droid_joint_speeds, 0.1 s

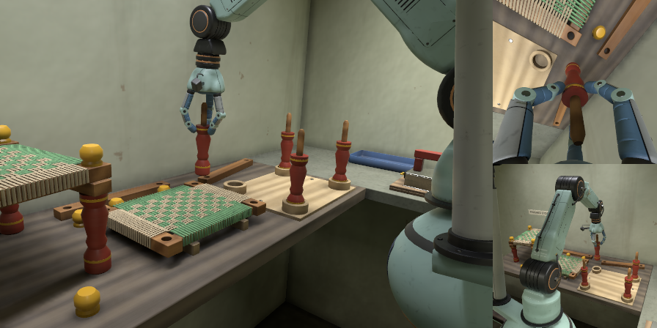R joints -10 29 84 -3 54 4, 554 99 167, 7 0 -100, 99 14 7, 35, tips 0 -26 146, 22 12 146, -22 13 146. Torso joints 252. Base. Camera -198 674 322, 69 -68 -25, -69 -72 5

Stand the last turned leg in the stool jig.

[0.11, -0.45, 0.77, 0.02, -0.32, -0.11, 0.86, 0.000, 0.000, 0.000, 0.000, 0.000, 0.000, 0.000, 0.000, 0.000, 0.000, 0.000, 0.000, 0.00]
